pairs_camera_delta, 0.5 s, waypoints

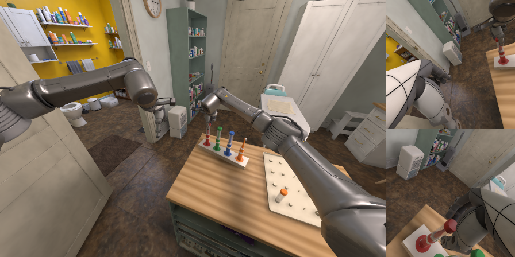R 102 -22 846, 1 81 59, 30 -56 77, 37, tips 14 24 134, 25 77 135, 7 77 135, -11 45 65. L -142 -9 581, 0 82 57, 8 57 -82, 104, tips 9 10 133, 25 -112 135, 6 -113 135, -11 -113 131. Base. Camera 662, 0 -82 -57

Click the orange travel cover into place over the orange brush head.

R: position x=+27 y=-49 z=-76 grip=-1 thumb thumb_x=+0 thumb_y=+0 thumb_z=+0 index index_x=+1 index_y=+0 index_z=+1 middle middle_x=+0 middle_y=+0 middle_z=+1 ring ring_x=+0 ring_y=-2 ring_z=+6 | L: position x=-1 y=+0 z=+0 rotation rx=+0.1 ry=+0.0 rz=+0.0 | base forward=+0 left=+0 turn_left=+0.0
